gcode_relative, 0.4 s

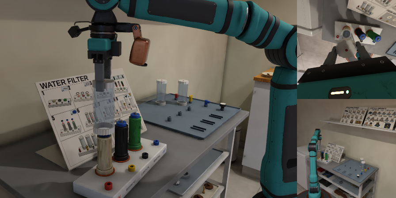R 488 409 300, 0 0 -100, 49 -87 0, 58. Camera 10 891 461, 54 -79 -28, -82 -57 4

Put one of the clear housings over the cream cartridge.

G91 G1 X-0.3 Y-0.1 Z-54.7 A0.0 B0.0 C0.0 S51.2
